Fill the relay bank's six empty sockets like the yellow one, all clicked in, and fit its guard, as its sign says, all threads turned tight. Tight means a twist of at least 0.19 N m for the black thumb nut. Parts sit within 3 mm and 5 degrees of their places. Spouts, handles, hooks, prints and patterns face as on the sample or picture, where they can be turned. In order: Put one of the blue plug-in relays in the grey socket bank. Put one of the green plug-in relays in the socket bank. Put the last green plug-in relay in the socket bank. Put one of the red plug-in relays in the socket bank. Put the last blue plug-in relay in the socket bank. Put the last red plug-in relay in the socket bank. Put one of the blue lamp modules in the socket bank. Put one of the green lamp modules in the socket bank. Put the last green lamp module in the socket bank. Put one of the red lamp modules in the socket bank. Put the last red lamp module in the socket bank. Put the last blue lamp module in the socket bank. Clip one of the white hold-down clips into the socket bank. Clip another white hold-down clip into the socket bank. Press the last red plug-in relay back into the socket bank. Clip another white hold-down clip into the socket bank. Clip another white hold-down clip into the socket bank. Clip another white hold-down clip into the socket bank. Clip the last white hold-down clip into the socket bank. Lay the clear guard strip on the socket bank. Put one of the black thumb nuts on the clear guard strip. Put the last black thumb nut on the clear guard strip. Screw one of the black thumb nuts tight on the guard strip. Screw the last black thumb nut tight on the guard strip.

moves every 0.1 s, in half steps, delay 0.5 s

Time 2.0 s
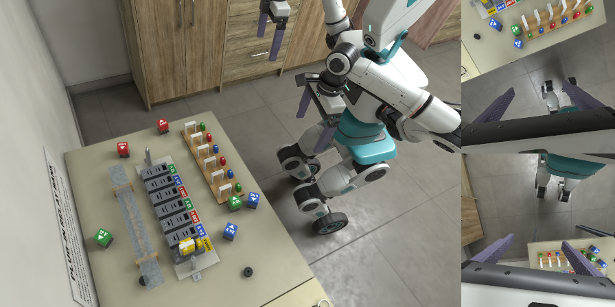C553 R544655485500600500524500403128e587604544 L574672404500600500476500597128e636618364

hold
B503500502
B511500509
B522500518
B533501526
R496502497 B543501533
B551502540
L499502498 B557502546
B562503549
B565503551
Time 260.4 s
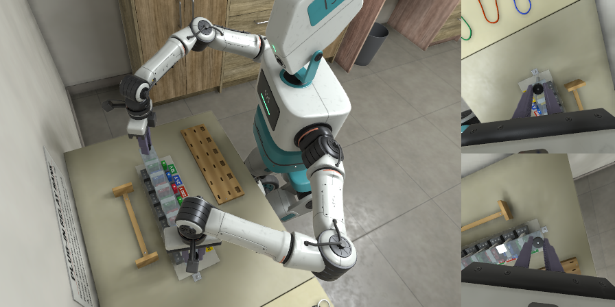C553 R446714412500600500534500594026e486641475 L492714321500600501401500512027e565657305

R500500500500606500500 L499500498498610501500
R500500500500600500500 L499500498500602500500
R500500500500562500500 L499500498500564500500
R500500500500514500500 L499500498500516500500
R500500500500454500500 L500500500500456500500e503492501
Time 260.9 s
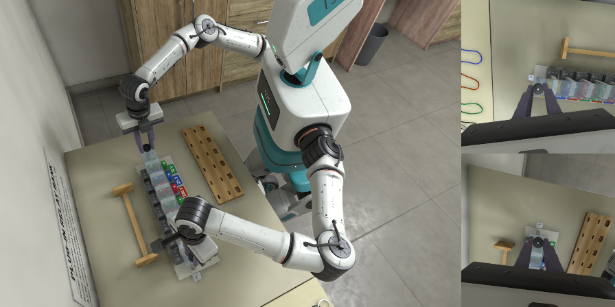C553 R446714412500600500595500532026e489637473 L492714321500600500451500587027e565657305

R500500500500408500500 L501500502500408500500
R500500500500388500500 L501500502500388500500
R500500500500384500500 L500500500500384500500
R500500500501384502500 L500500500500384500500
R500500500501386502500 L500500500500384500500e503492501
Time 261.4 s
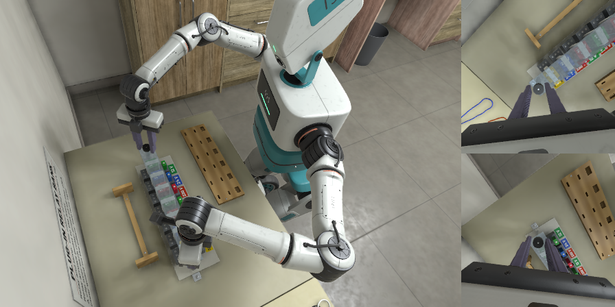C553 R446714412500600500598500481036e490636473 L492714321500600500503500600037e565657305

R500502500500386500500 L500500500500384500500
R500500500500384500500e496508505 L498500501500386500500
R500500500500384500500 L500502500500386500500
R500500500500384500500 L500500500500384500500
R498500501500386500500 L500500500500384500500
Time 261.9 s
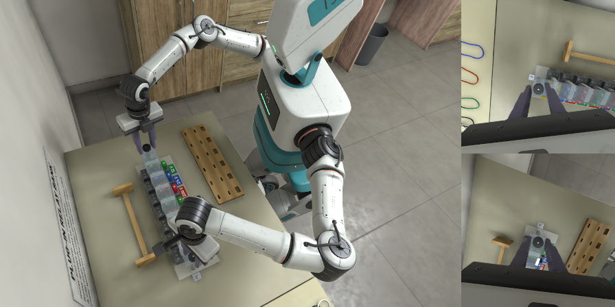C553 R447714412500600500557500582036e487640475 L492714321500600500409500542037e565657305

R498500501500386500500 L500500500500384500500e504494500
R500500500500384500500 L500500500501384502500
R502500499500384500500 L500498500501386502500
R500502500500384500500 L500500500500386500500
R500500500500384500500 L500500500500384500500e503492501
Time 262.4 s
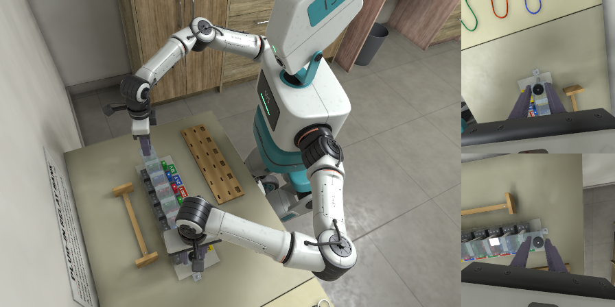C553 R447714412500600500463500593036e485643476 L492714321500600500415500448037e565657306

R500500500500386500500 L500500500500384500500
R500500500500386500500 L500500500500386500500
R500500500502384499500e500504496 L500502500500386500500
R500500500502384499479 L500500500500384500479
R502500499500384500500 L500500500500384500500
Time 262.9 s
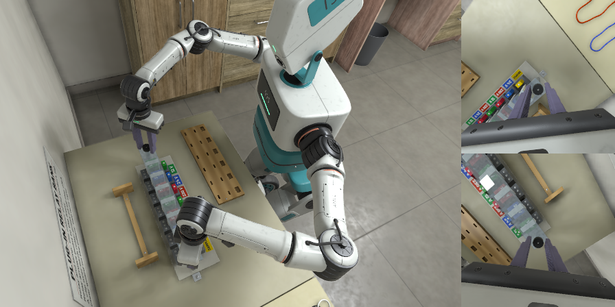C553 R446714412500600500400500509036e484646477 L492714321500600500506500400037e566655306

R500500500500394500500 L500500500500392500500e501490502
R500500500500434500500 L500500500500432500500
R500500500500476500500
hold
hold
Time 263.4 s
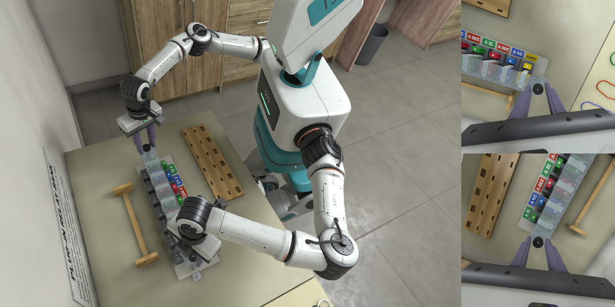C553 R447714412500600500446500416036e483648478 L492714321500600500592500460037e566655306

hold
R500500500500524500500 L500498500500524500500
R500500500500546500500 L500498500500546500500
R500500500500554500500 L500498500500554500500
R500500500500556500500 L500498500500554500500
R500500500500556500500 L500498500500554500500
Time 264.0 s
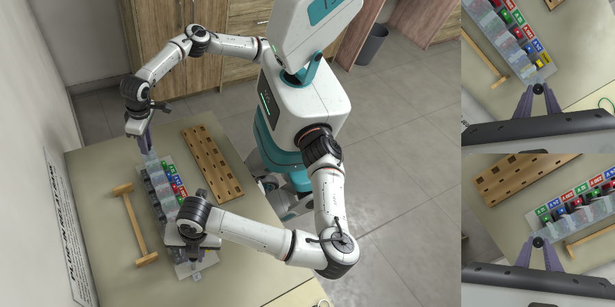C553 R446714412500600500483500401027e483649478 L492714321500600500600500499027e566654306

R500500500500554500500 L502498499500556500500
R500500500500554500500 L502498499500556500500
R500500500500554500500 L502498499500554500500
R500500500500554500500 L500498500500554500500
R500500500500556500500 L500498500500554500500
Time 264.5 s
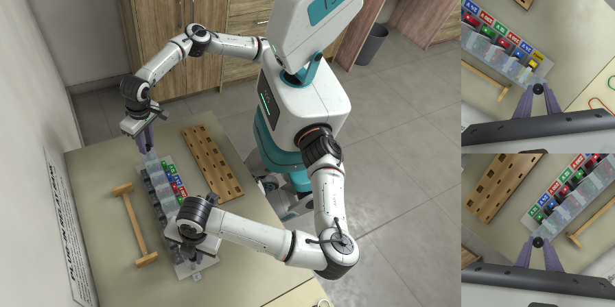C553 R446714412500600500439500421027e483648478 L492714321500600500588500453027e566655306

R500500500500556500500 L502498499500554500500
R500500500500554500500e504488498 L502498499500554500500e501494502
R500500500500554500500 L502498499500556500500
R500500500500554500500 L502498499500556500500
R500500500500554500500 L502498499500554500500
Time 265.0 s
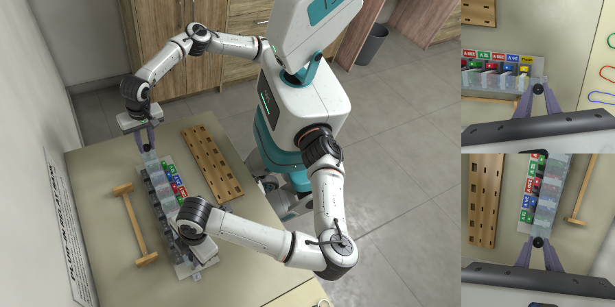C553 R446714412500600500410500457027e483647477 L492714321499600500557500418027e566656306

R500500500500556500500 L502498499500554500500
R500500500500556500500 L502498499500554500500
R500500500500554500500 L502498499500554500500
R500500500500554500500 L502498499500554500500
R500500500500554500500 L502498499500554500500
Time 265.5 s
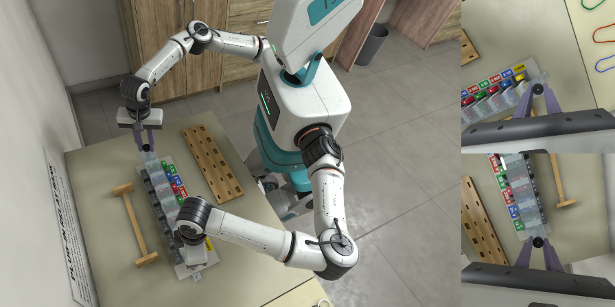C553 R446714412500600500400500507027e484645477 L492714321500600500508500400027e566656305

R500500500500554500500 L502498499500556500500
R500500500500554500500 L502498499500556500500e503494501
R500500500500556500500 L502498499500554500500
R500500500500556500500 L502498499500554500500
R500500500500554500500 L502498499498554501500
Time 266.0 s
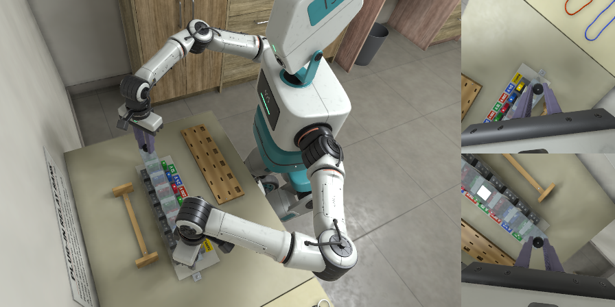C553 R446714412500600500417500556027e484644477 L492714321500600501458501409027e565656305

R500500500500554500500 L502498499498554501500
R500500500500554500500e506488495 L501498497500554500500
R500500500500556500500 L501498497500556500500
R500500500500556500500 L501498497500556500500
R500500500500554500500 L501498497498554501500
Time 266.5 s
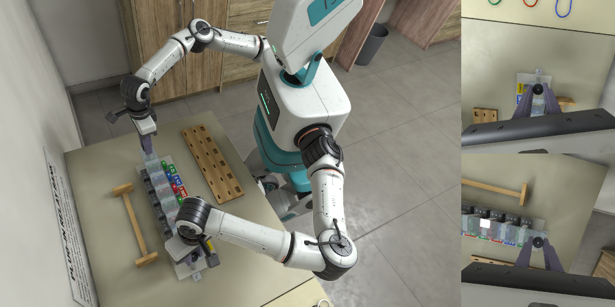C553 R446714412500600500457500590027e485643476 L492714321500600501418501442027e565656305

R500500500500498500500 L500500500500498500500
hold
hold
hold
hold
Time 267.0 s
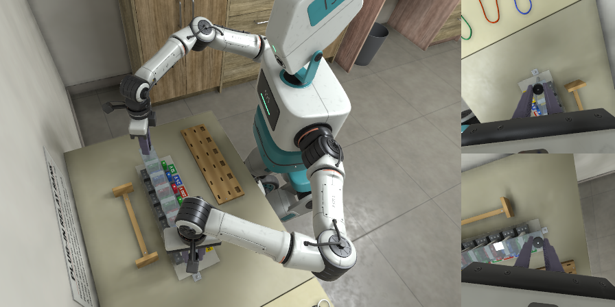C553 R446714412500600500511500599027e486641475 L492714321500600500400500494027e565657305

L499500503500520500500
L499500503500544500500
L501500502500554500500
L500500500500554500500
L500500500500554500500
L500500500500554500500
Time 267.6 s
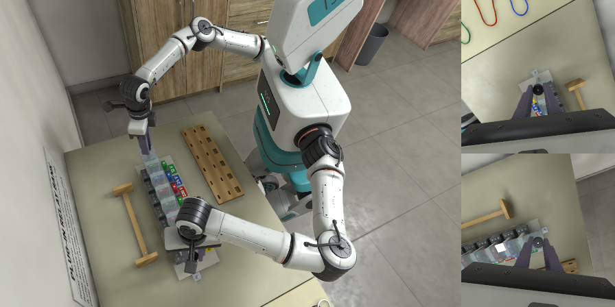C553 R446714412500600500501500600026e486641476 L492714321500600500401500490027e565657305

L500500500500542500500e498496501
R500500500500500500500 L500500500500486500500
hold
L500500500500488500500
hold
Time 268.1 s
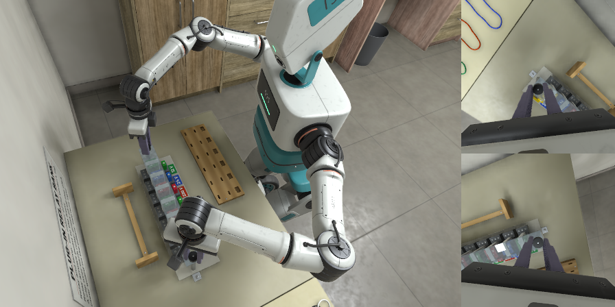C553 R446714412500600500500500600026e486641476 L492714321500600500407500538026e565658305

hold
R500500500500508500500 L500500500500506500500
R500500500500518500500 L500500500500514500500
R500500500500522500500 L500500500500522500500
R500500500500522500500 L500500500500524500500
R500500500500516500500 L500500500500520500500
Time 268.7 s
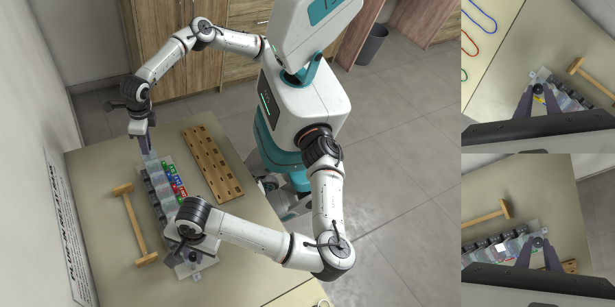C553 R446714412500600500500500600026e486641476 L492714321500600500406500533026e565657305

R500500500500512500500 L500500500500516500500
R500500500500508500500
hold
hold
R500500500500502500526 L500500500500500500526
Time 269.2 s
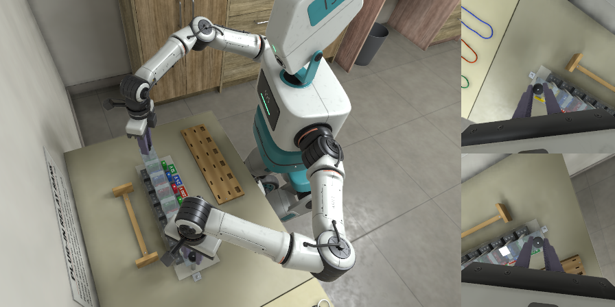C553 R447714412500600500515500599026e486641475 L492714321500600500411500545026e565658305

R500500500500500500500 L500500500500498500500
L500500500500498500500
hold
hold
hold
hold
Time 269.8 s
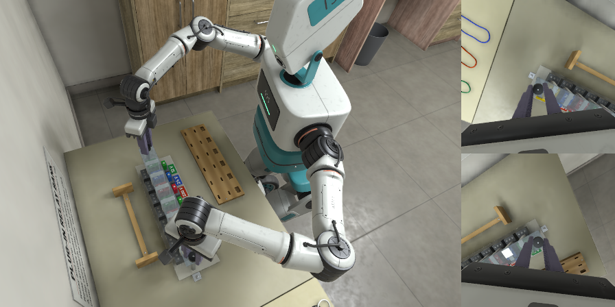C553 R447714412500600500519500598026e486641475 L492714321500600500412500548026e565658305

hold
R500478500 L500478500
R502456504500500500540 L504454500500500500540
R514442520500500500540 L524442499500500500540
R530442541500500500540 L550444497500500500540
R546454564500500500540 L580452498500500500540
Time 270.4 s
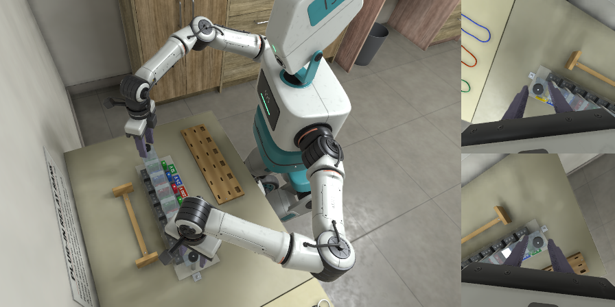C553 R447714412500600500519500598052e486641475 L492714321500600500412500547052e565658305

R556470579500500500540 L596468498500500500537
R549482569 L582482499
R536490549 L562490498
R529496539 L550494497
R525494537 L546494497499500498500
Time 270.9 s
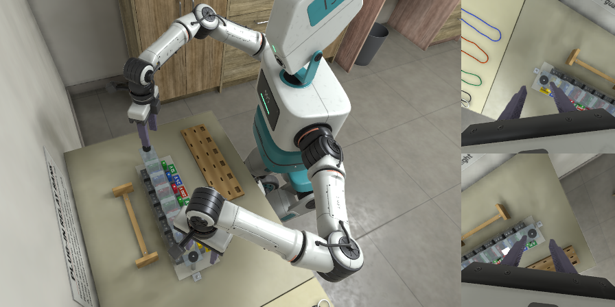C553 R452700420500600500519500598082e488631487 L503701321500600500412499547084e572657304

R519494528 L536494500e524506503
R511498517 L521496501e515500503
R508500512e502498504 L513500500e514492502
R508500512e508496507 L512500501e514492502
R507498510 L513496500e515494503
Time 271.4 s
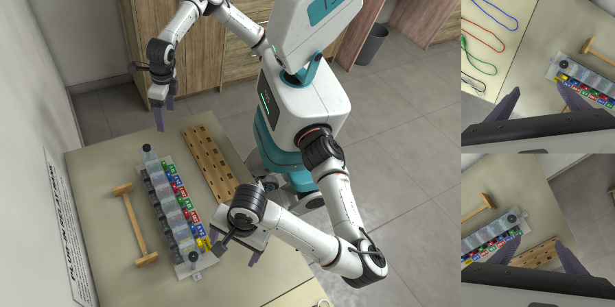C553 R463697435499600499519501598100e491625504 L521697320499600500412499547100e586663304

R503498505
hold
hold
hold
hold
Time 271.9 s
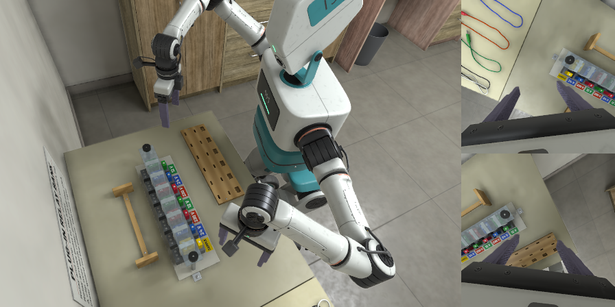C553 R465697438500600500519500598100e493623508 L524697320500600500412500547100e590663304

hold
hold
hold
hold
hold
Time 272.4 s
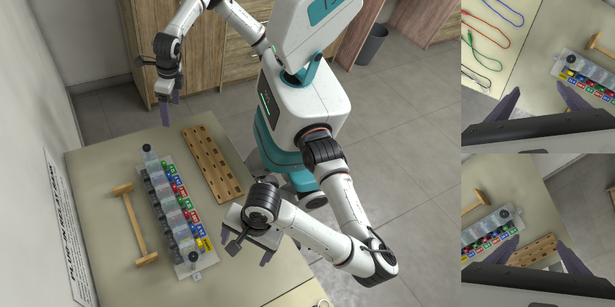C553 R465697438500600500519500598100e493623508 L525697320500600500412500547100e590663304

hold
hold
hold
hold
hold
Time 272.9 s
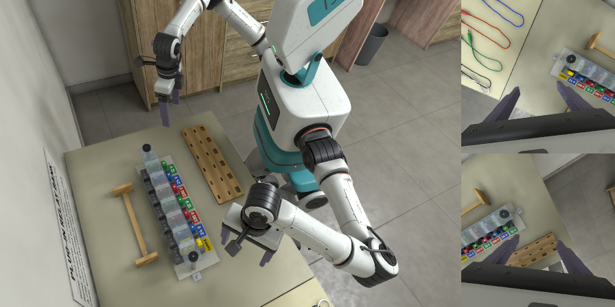C553 R465697438500600500519500598100e493623508 L525697320500600500412500547100e590663304

done
